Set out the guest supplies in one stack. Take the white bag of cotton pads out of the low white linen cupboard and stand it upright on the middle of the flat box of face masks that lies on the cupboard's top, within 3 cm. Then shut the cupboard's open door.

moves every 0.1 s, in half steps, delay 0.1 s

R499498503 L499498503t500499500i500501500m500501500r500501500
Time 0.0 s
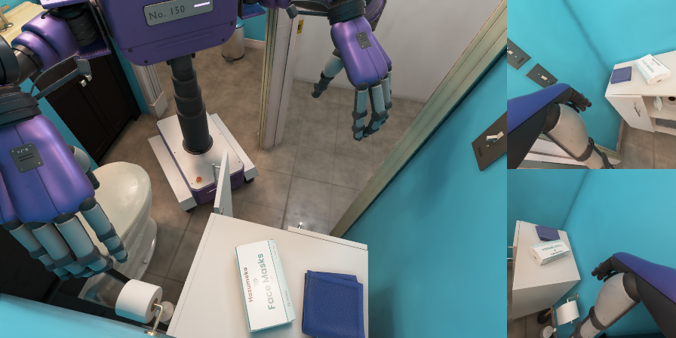C555 R419637310500600500552500414168t526482716i537682718m507683719r478684713l451681680e302628368 L566637398500600500448500585168t526519716i537318718m507317719r478316713l451319680e607617520

L491508499499504496500t500491501i500509501m500509500r500509500l500506504
L483524494496510491500t500487501i500514501m500512500r500512500l500509505
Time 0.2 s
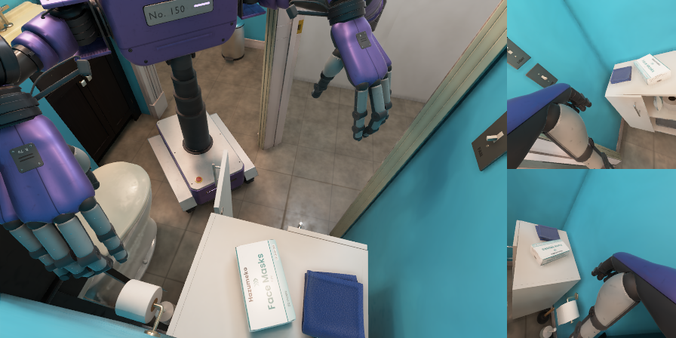C555 R420637310500600500552500414168t526482716i537682718m507683719r478684713l451681680e302628368 L566637398501600500449501586168t527515717i537321719m507320719r478319713l451321681e607618520

L472544489494518485500t500485501i500513500m500512500r500512500
L464558486492524484500t500487500i500511500m500512500r500512500l500504502
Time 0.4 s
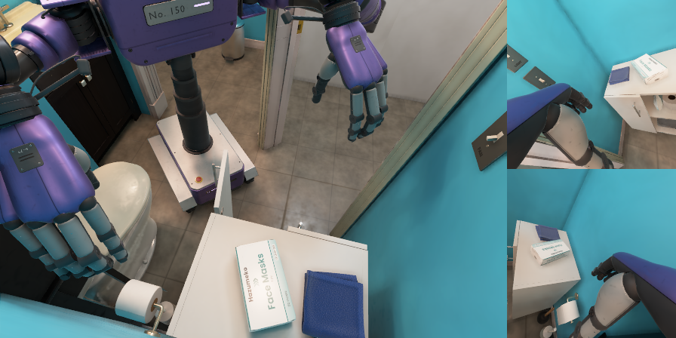C555 R420637310500600500552500414168t526482716i537682718m507683719r478684713l451681680e302628368 L563642396507600498455505589148t527505718i537332719m507329719r478328713l451327684e607620520

R499498503 L459566484491526482500t500487500i500512500m500512500r500512500l501509504
L457568483490528480500t500487500i500513500m500512500r500512500l501511504
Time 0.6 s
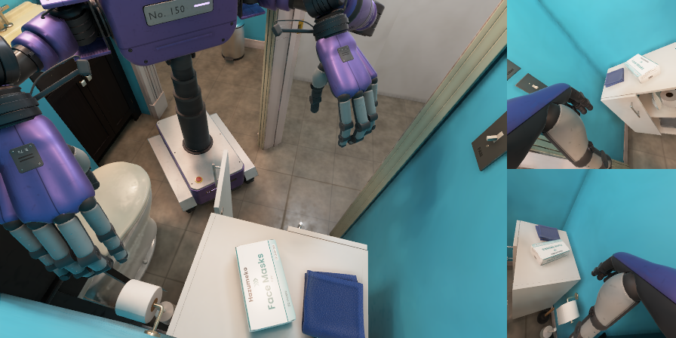C555 R420637310500600500552500414168t526482716i537682718m507683719r478684713l451681680e302628368 L560649394513599493464511593132t527496718i537339719m507337719r478336713l452332687e607625521

L457568483490528480500t500487500i500512500m500512500r500512500l500511504e500548506
L457570483490528480500t500488500i500512500m500512500r500512500l500512502e502548510
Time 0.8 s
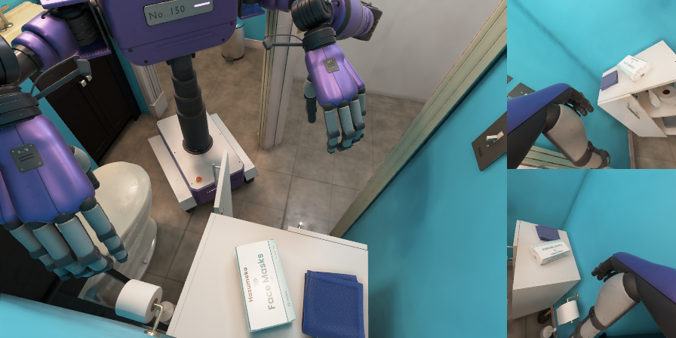C555 R419637310500600500552500414168t526482716i537682718m507683719r478684713l451681680e302628368 L556657391521597488475517595116t527488718i537348719m507344719r478344713l453344691e607629521

L458570482488530481500t500490500i500512500m500512500r500512500l499510500e500550511
L457572485488530481500t500490500i500512500m500512500r500512500l499508499
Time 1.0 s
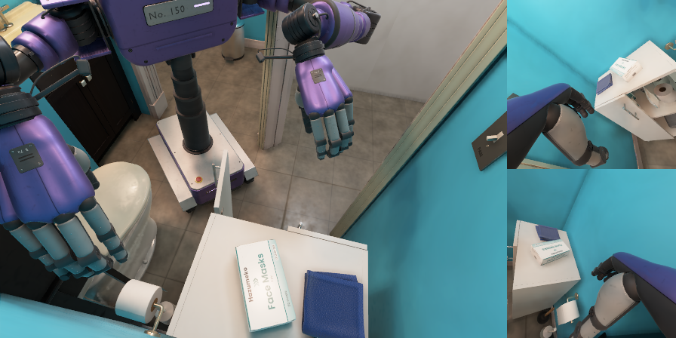C555 R420637310500600500552500414168t526482716i537682718m507683719r478684713l451681680e302628368 L552664389528594482487522597101t527481718i537356719m507353719r478352713l453351692e608632523

L457572485489528483500t500491500i500512500m500512500r500512500l499510499
L459572484489528483500t500491500i500512500m500512500r500512500l500512500
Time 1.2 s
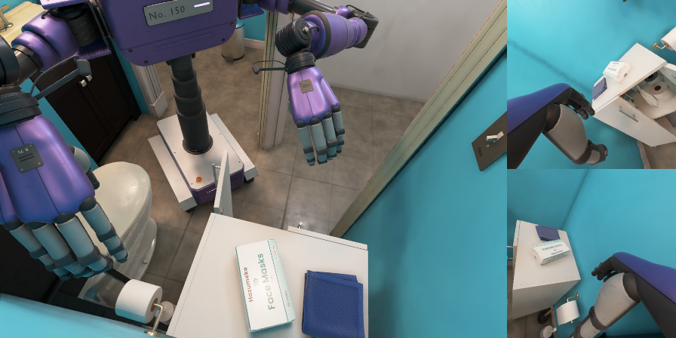C555 R420637310500600500552500414168t526482716i537682718m507683719r478684713l451681680e302628368 L548672386533591475499526596087t527475718i536364719m507360719r478360713l452357691e607638524

L461572483490530480500t500491500i500512500m500512500r500512500l500512500
L461574483490530480500t500491500i500505500m500512500r500512500l500506500e497548514
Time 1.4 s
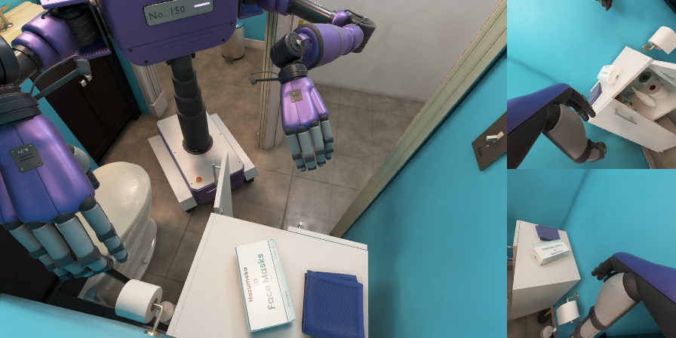C555 R420637310500600500552500414168t526482716i537682718m507683719r478684713l451681680e302628368 L544679384537587469512529595073t527469718i536372719m507368719r478368713l452366691e607643525

L459574484489530483500t500491500i500505500m500505500r500505500l500505500e495546515
L462572485489530483500t500502500i500501500m499500500r500504500l500504500e497548519
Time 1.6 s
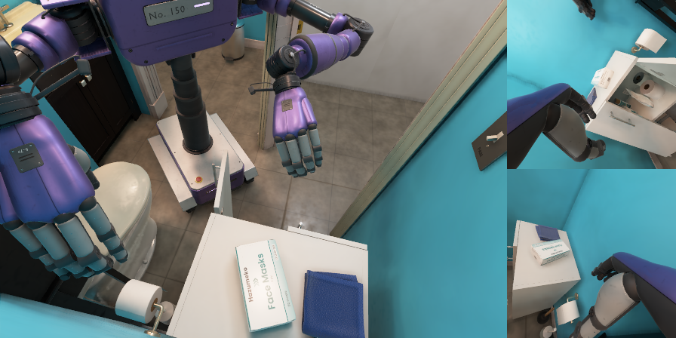C555 R419637310500600500552500414168t526482716i537682718m507683719r478684713l451681680e302628368 L540687381540583461525531592063t527464718i536374719m507375719r478374713l452368691e607646526

L464574484488530481500t500496499i500506499m500502499e493550516
L464576484490530480500t500497500i500501500m500503500l500502500e493548514
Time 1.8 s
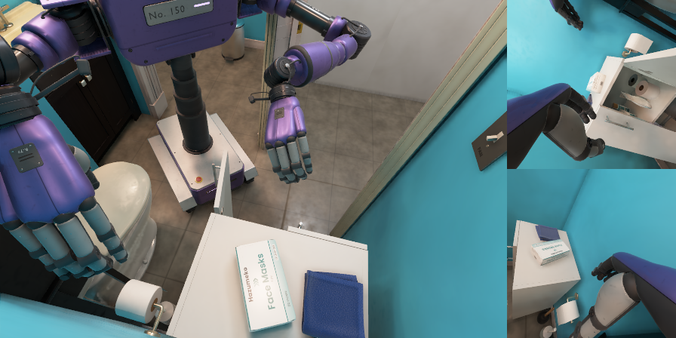C555 R420637310500600500552500414168t526482716i537682718m507683719r478684713l451681680e302628368 L536694379542578454537532587064t527465717i536376719m507374719r478375713l452371691e606651527

L464574484491530482500t500493500i500502500m500502500e492546512
L464574484489530483500t501486498i500506499m500503499e489544511
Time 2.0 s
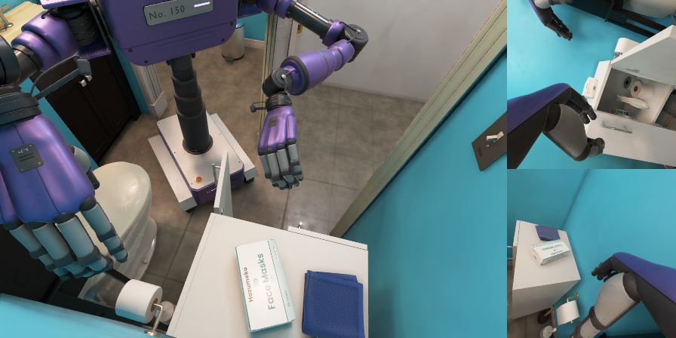C555 R419637310500600500552500414168t526482716i537682718m507683719r478684713l451681680e302628368 L532702376543573447549531582057t527460717i536377719m507376719r478376713l452372691e605655528

L464574484488530481500t500498500i500501500m500501500e488542509
L466574483488530481500t499504501i500497501m500500501e487540505
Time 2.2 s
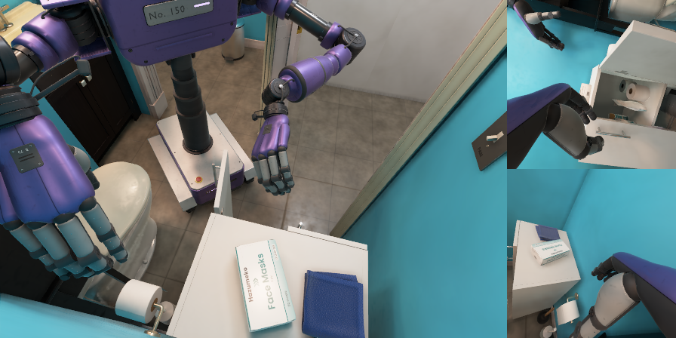C555 R420637310500600500552500414168t526482716i537682718m507683719r478684713l451681680e302628368 L528709374543567439559530575047t527453716i536382719m507378718r478376713l452372691e604660529

L467574483491530482500i500495501m500499501
L470572479491530482500
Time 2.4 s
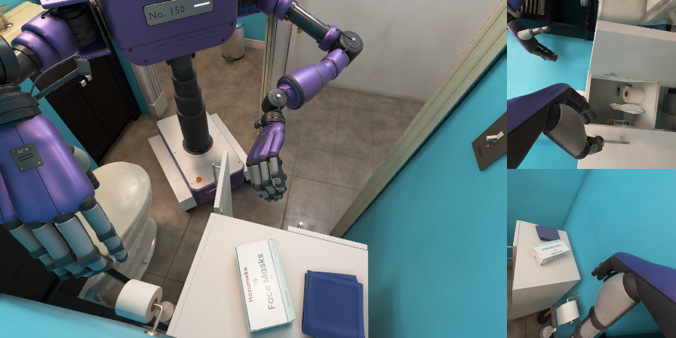C555 R419637310500600500552500414168t526482716i537682718m507683719r478684713l451681680e302628368 L524717371541561433569527567056t526459718i536377720m507377719r478376713l452372691e603663529

L474570478490528480500
L475566475490528480500
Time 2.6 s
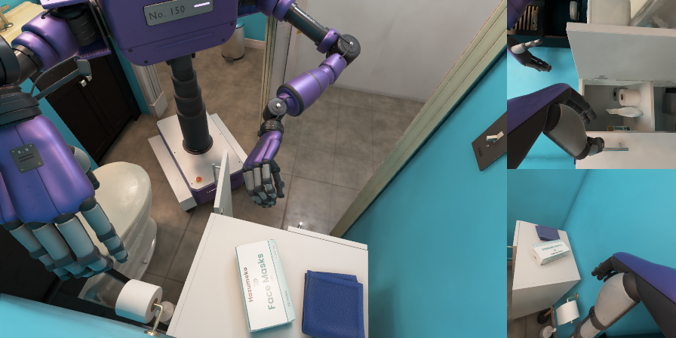C555 R420637310500600500552500414168t526482716i537682718m507683719r478684713l451681680e302628368 L522722369539557428576525560057t526460718i536377720m507377719r478376713l452372691e602665529

L476564473491530482500
L483560468491528482500
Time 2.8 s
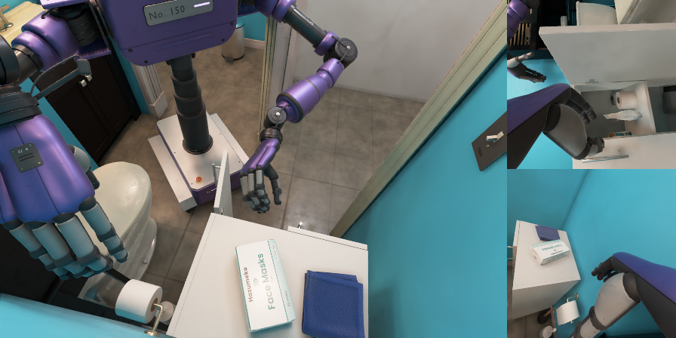C555 R419637310500600500552500414168t526482716i537682718m507683719r478684713l451681680e302628368 L518731365534550420585519549057t526460718i536377720m507377719r478376713l452372691e599671529

L487560467493528481500
L486558465493528481500
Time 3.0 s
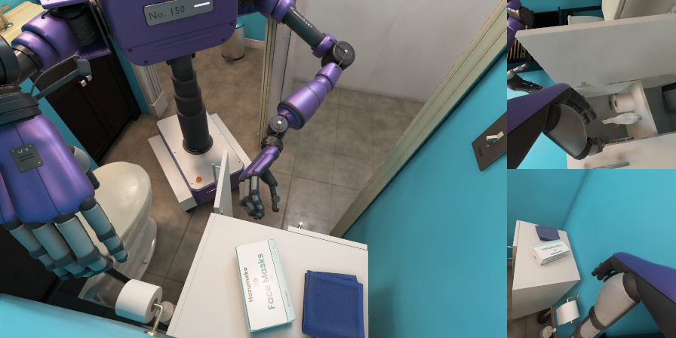C555 R420637310500600500552500414168t526482716i537682718m507683719r478684713l451681680e302628368 L516737360530545416591514539057t526460718i536377720m507377719r478376713l452372691e597673527

L490554463493526481500
L492550462491526482500
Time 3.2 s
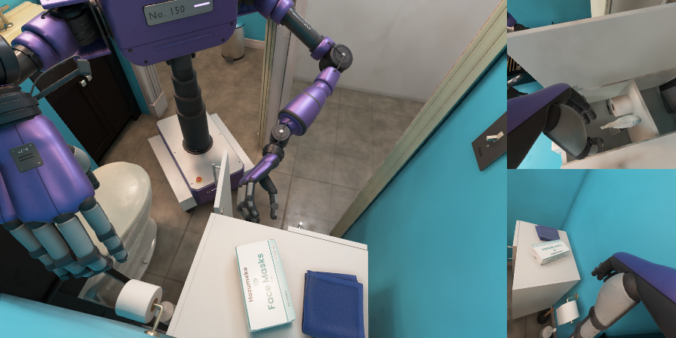C555 R419637310500600500552500414168t526482716i537682718m507683719r478684713l451681680e302628368 L515741357525541412594509532057t526460718i536377720m507377719r478376713l452372691e596675526

L498540467492522486500
L499532475496516489500
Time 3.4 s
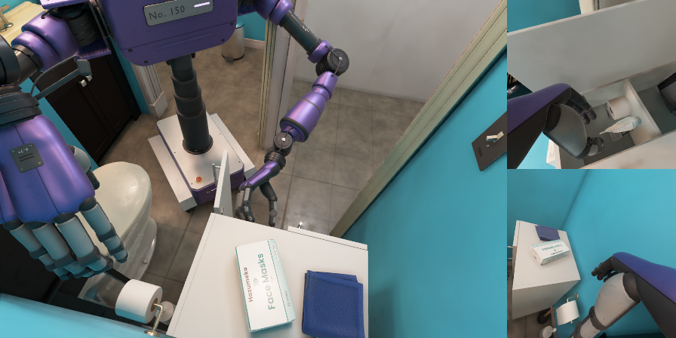C555 R420637310500600500552500414168t526482716i537682718m507683719r478684713l451681680e302628368 L513747352518535408598503520057t526460718i536377720m507377719r478376713l452372691e592680524

L499516486500508494500
hold
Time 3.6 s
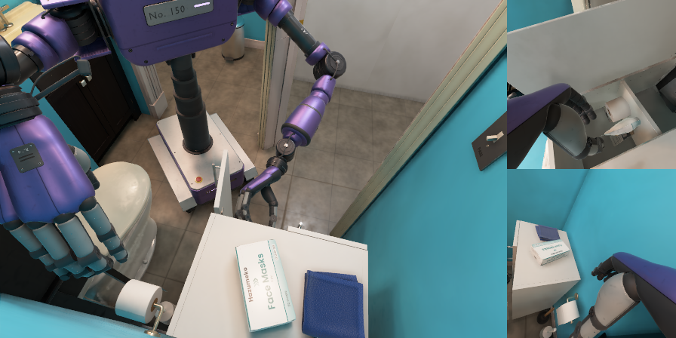C555 R420637310500600500552500414168t526482716i537682718m507683719r478684713l451681680e302628368 L513750350515534407599500516057t526460718i536377720m507377719r478376713l452372691e590682523

L500498500
L501498502500498500500
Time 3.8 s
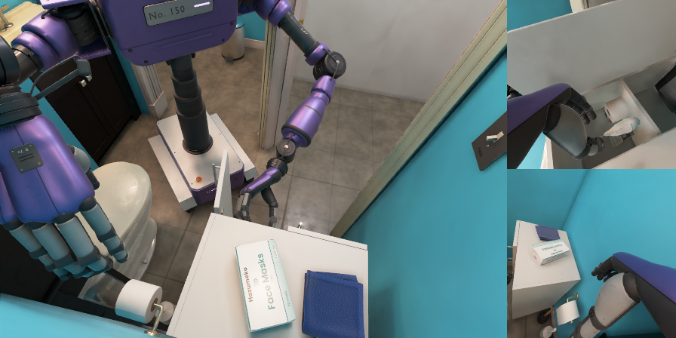C555 R419637310500600500552500414168t526482716i537682718m507683719r478684713l451681680e302628368 L513750350515534407599500516057t526460718i536377720m507377719r478376713l452372691e590681522

hold
L498498501
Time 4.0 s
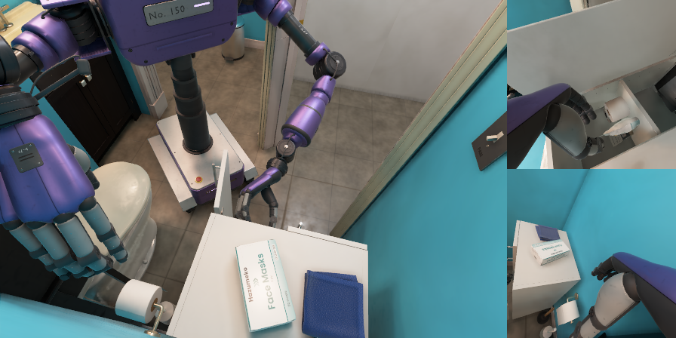C555 R420637310500600500552500414168t526482716i537682718m507683719r478684713l451681680e302628368 L513750350516534407599500517057t526460718i536377720m507377719r478376713l452372691e590681522

L496498491
L498504477
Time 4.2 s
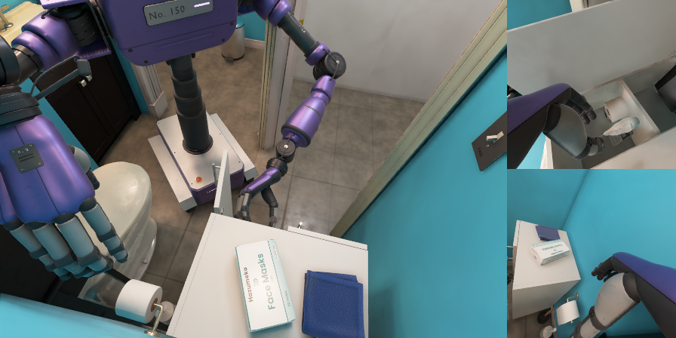C555 R420637310500600500552500414168t526482716i537682718m507683719r478684713l451681680e302628368 L513750349516534407599500517057t526460718i536377720m507377719r478376713l452372691e590682522

L497508465
L499510460
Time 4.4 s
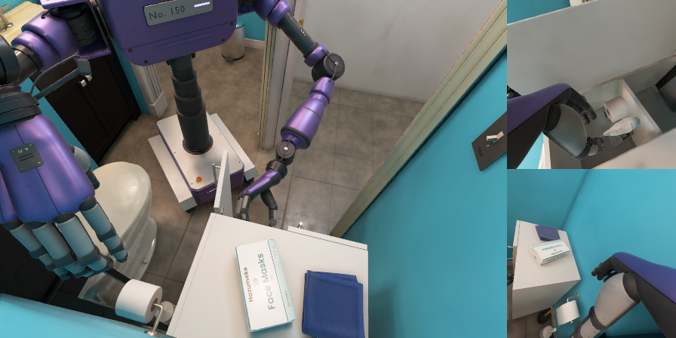C555 R419637310500600500552500414168t526482716i537682718m507683719r478684713l451681680e302628368 L513751345516534407599500517057t526460718i536377720m507377719r478376713l452372691e587683519

L495508455
L496510452
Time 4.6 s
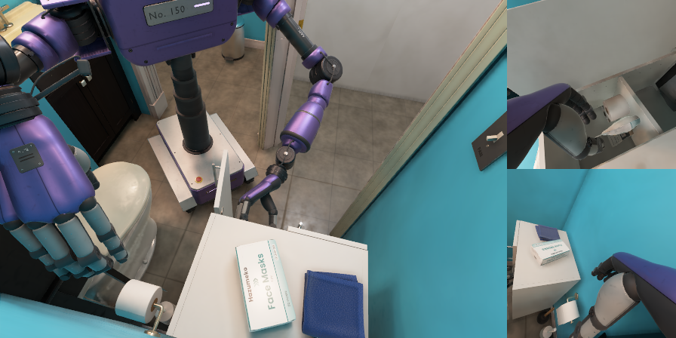C555 R420637310500600500552500414168t526482716i537682718m507683719r478684713l451681680e302628368 L512752340515534407599500516057t526460718i536377720m507377719r478376713l452372691e584684515

L497512449
L498512447
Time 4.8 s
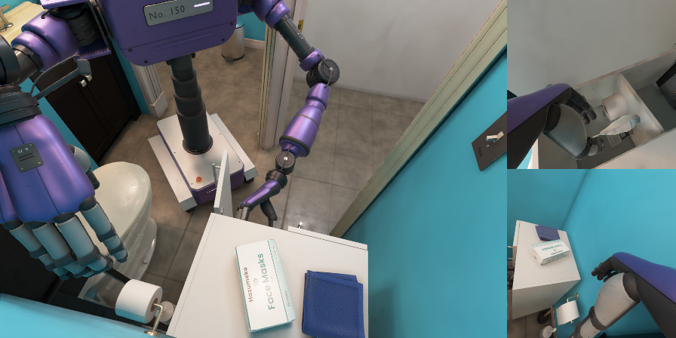C555 R419637310500600500552500414168t526482716i537682718m507683719r478684713l451681680e302628368 L512754334515534407599500516057t526460718i536377720m507377719r478376713l452372691e580685511

L496512446
L496512446
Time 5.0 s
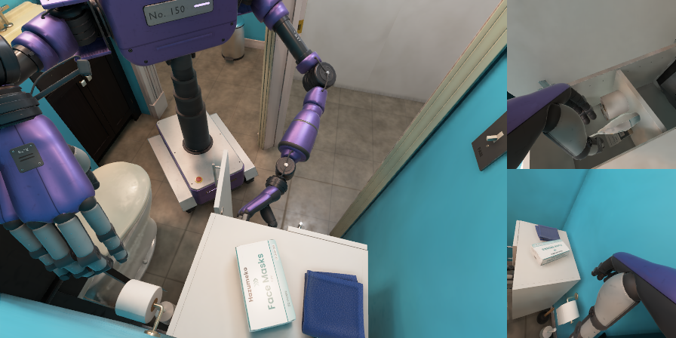C555 R420637310500600500552500414168t526482716i537682718m507683719r478684713l451681680e302628368 L512756328515534407599500516057t526460718i536377720m507377719r478376713l452372691e575687507

L497512448
L497512449
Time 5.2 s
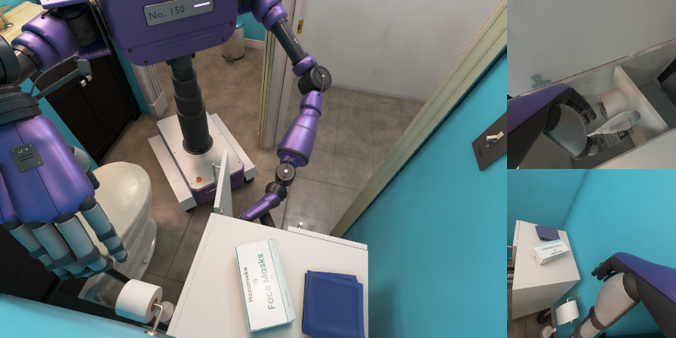C555 R419637310500600500552500414168t526482716i537682718m507683719r478684713l451681680e302628368 L511758322515534407599500516057t526460718i536377720m507377719r478376713l452372691e569688502

L496510452
L495508455
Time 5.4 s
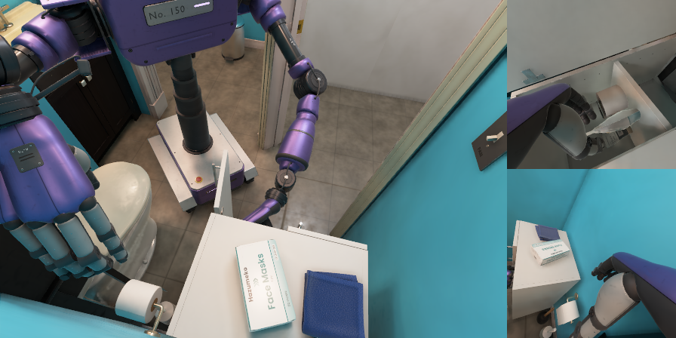C555 R420637310500600500552500414168t526482716i537682718m507683719r478684713l451681680e302628368 L511759316515534407599500516057t526460718i536377720m507377719r478376713l452372691e564689498

L495508461
L498508467
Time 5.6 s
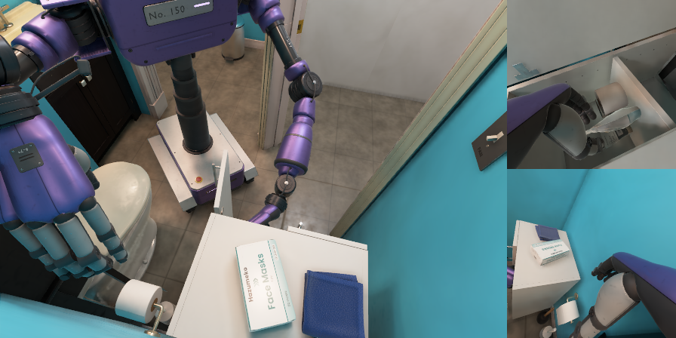C555 R419637310500600500552500414168t526482716i537682718m507683719r478684713l451681680e302628368 L510760312515534407599500516057t526460718i536377720m507377719r478376713l452372691e561689496

L500504478
L499498492
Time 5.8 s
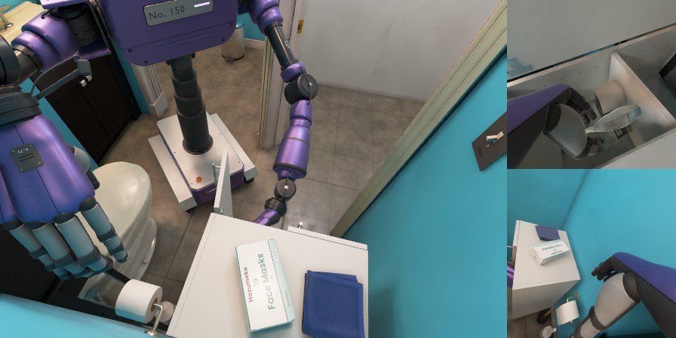C555 R419637310500600500552500414168t526482716i537682718m507683719r478684713l451681680e302628368 L510762308515534407599500516057t526460718i536377720m507377719r478376713l452372691e554689491

hold
hold
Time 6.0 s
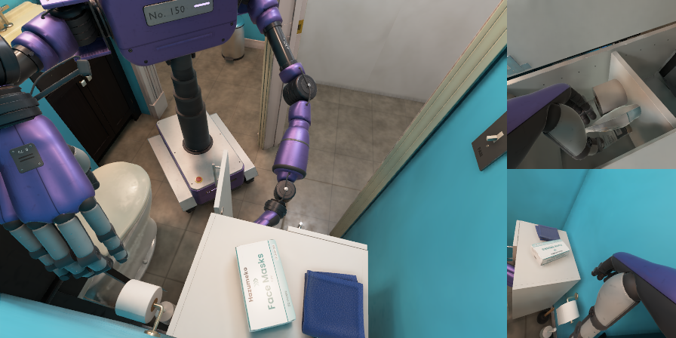C555 R420637310500600500552500414168t526482716i537682718m507683719r478684713l451681680e302628368 L510762308515534407599500516057t526460718i536377720m507377719r478376713l452372691e554689491

hold
hold
hold
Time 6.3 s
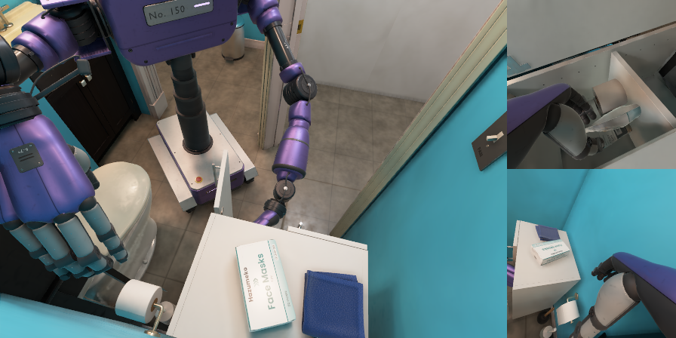C555 R420637310500600500552500414168t526482716i537682718m507683719r478684713l451681680e302628368 L510762308516534407599500517057t526460718i536377720m507377719r478376713l452372691e554689491

L500492504
hold
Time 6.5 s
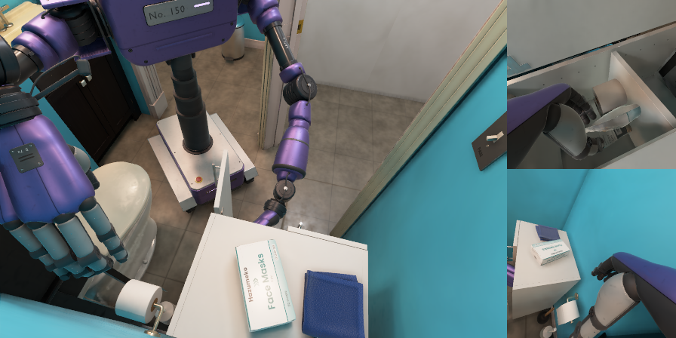C555 R420637310500600500552500414168t526482716i537682718m507683719r478684713l451681680e302628368 L510761308516534407599500517057t526460718i536377720m507377719r478376713l452372691e554690491

hold
hold
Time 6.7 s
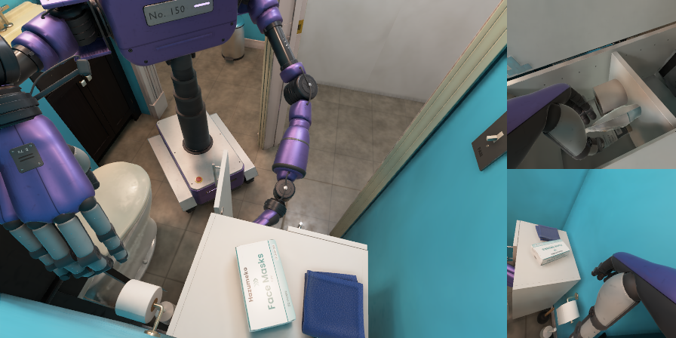C555 R420637310500600500552500414168t526482716i537682718m507683719r478684713l451681680e302628368 L510761308516534407599500517057t526460718i536377720m507377719r478376713l452372691e555689491

hold
Lt500493500i500506500m500505500r500505500l500505500
Lt500486500i500513500m500512500r500512500l500512500
Lt500487500i500513500m500512500r500512500l500512500
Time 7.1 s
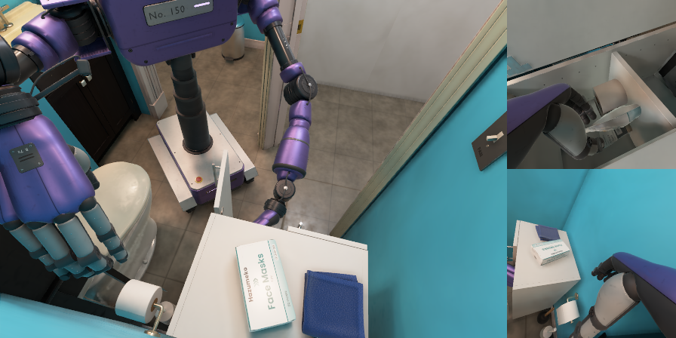C555 R420637310500600500552500414168t526482716i537682718m507683719r478684713l451681680e302628368 L510761308516534407599500517050t526456718i536380720m507380719r478379713l452375691e555689491

Lt500488500i500513500m500513500r500512500l500512500
Lt500489500i500513500m500513500r500512500l500512500
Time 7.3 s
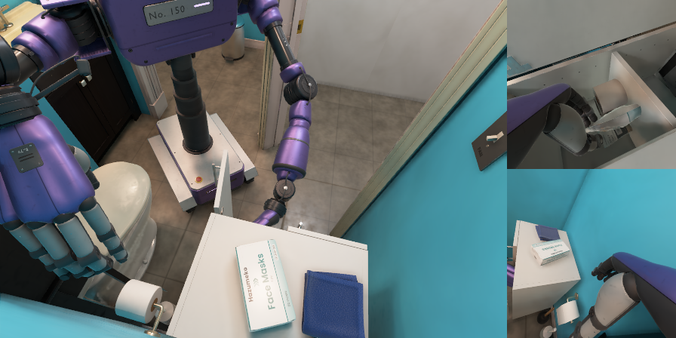C555 R420637310500600500552500414168t526482716i537682718m507683719r478684713l451681680e302628368 L510761308516534407599500517031t526447718i536389720m507389719r478388713l452384691e555689491

Lt500489500i500512500m500512500r500512500l500512500
Lt500501499i500501499m500506499r500505500l500505500
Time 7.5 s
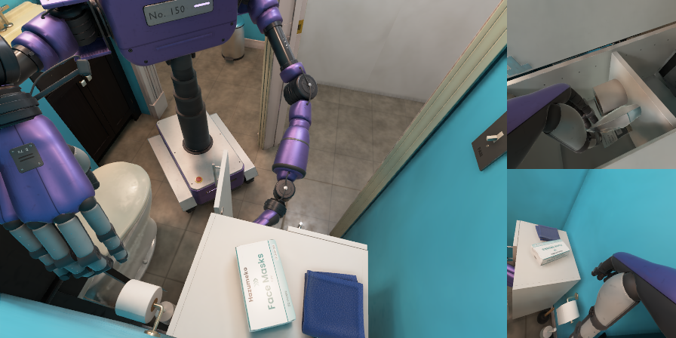C555 R419637310500600500552500414168t526482716i537682718m507683719r478684713l451681680e302628368 L510761308516534407599500517019t526442719i537395721m507397720r478396713l452392691e555689491

Lt501495498i500506498m500500499r500507500l500507500
Lt501489496i500508497m500500498
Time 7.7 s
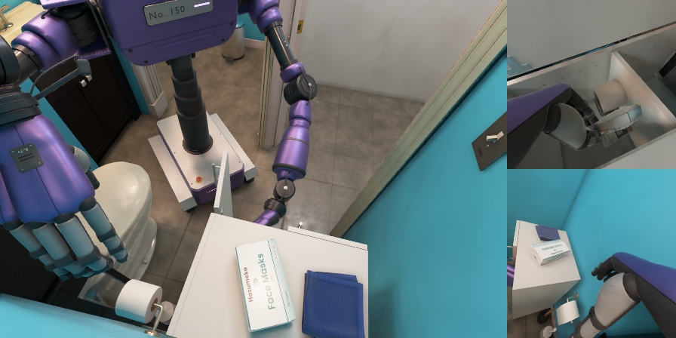C555 R419637310500600500552500414168t526482716i537682718m507683719r478684713l451681680e302628368 L510761308516534407599500517017t526442719i537397721m507400720r478400713l452396691e555689491

Lt502483496i500510498m500501499
Lt502483495i499510497m500503499r500502499
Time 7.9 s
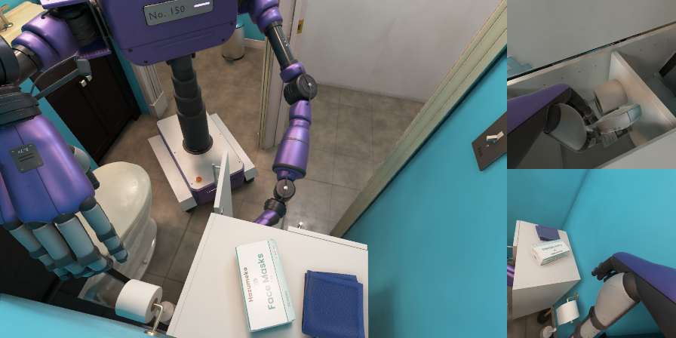C555 R420637310500600500552500414168t526482716i537682718m507683719r478684713l451681680e302628368 L510761308516534407599500517016t526441718i537397720m507400719r478403713l452400691e555689491

Lt501485496i499511497r500503499
Li499512496
